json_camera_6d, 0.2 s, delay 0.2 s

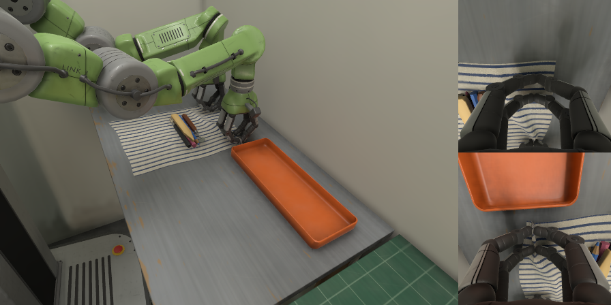R 20 -44 773, -8 79 61, -89 23 -40, 0, tips 18 -10 142, 18 6 140, -18 8 141, -18 -7 141. L -67 -150 895, -8 79 61, 88 -23 41, 0, tips 18 8 141, 18 -3 138, -18 -6 139, -18 5 139. Base. Camera 448, 7 -79 -61
{"right": {"position": [0.020, -0.044, 0.773], "rotation": [0.458, 0.573, -0.680, -0.886, 0.229, -0.404], "gripper": 0.000, "thumb": [0.018, -0.010, 0.142], "index": [0.018, 0.006, 0.140], "middle": [-0.018, 0.008, 0.141], "ring": [-0.018, -0.007, 0.141]}, "left": {"position": [-0.067, -0.150, 0.895], "rotation": [-0.462, -0.570, 0.679, 0.884, -0.230, 0.407], "gripper": 0.000, "thumb": [0.018, 0.008, 0.141], "index": [0.018, -0.003, 0.138], "middle": [-0.018, -0.006, 0.139], "ring": [-0.018, 0.005, 0.139]}, "base": [0.000, 0.000, 0.000]}

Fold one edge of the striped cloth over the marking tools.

{"right": {"position": [0.016, -0.041, 0.774], "rotation": [0.458, 0.573, -0.680, -0.886, 0.228, -0.405], "gripper": 0.019, "thumb": [0.018, -0.019, 0.146], "index": [0.018, 0.018, 0.146], "middle": [-0.018, 0.018, 0.147], "ring": [-0.018, -0.018, 0.146]}, "left": {"position": [-0.070, -0.148, 0.895], "rotation": [-0.462, -0.570, 0.679, 0.884, -0.230, 0.407], "gripper": 0.024, "thumb": [0.018, 0.020, 0.147], "index": [0.018, -0.020, 0.147], "middle": [-0.018, -0.020, 0.146], "ring": [-0.018, 0.020, 0.146]}, "base": [0.000, 0.000, 0.000]}
